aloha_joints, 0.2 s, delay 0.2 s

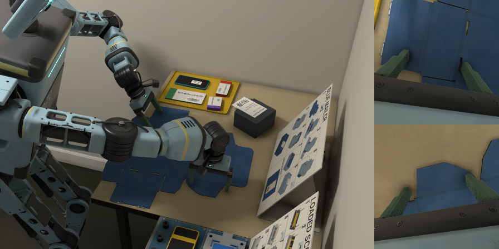R joints 95 3 -99 34 -89 77 -47, 616 -105 21, -6 -2 -100, -98 18 6, 110. L joints 59 60 -78 131 23 -69 67, 391 229 18, 49 -9 -87, -19 -98 0, 105. Torso joints 464. Base. Camera 623 -1145 1131, -6 77 -64, 100 7 0
[1.037, 1.051, -1.364, 2.289, 0.409, -1.200, 1.177, 0.95, 1.663, 0.044, -1.726, 0.601, -1.554, 1.340, -0.823, 1.00, 0.464, 0.000, 0.000, 0.000]

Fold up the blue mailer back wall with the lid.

[1.038, 1.050, -1.364, 2.285, 0.413, -1.197, 1.174, 0.95, 1.644, 0.025, -1.727, 0.559, -1.556, 1.327, -0.844, 1.00, 0.464, 0.000, 0.000, 0.000]
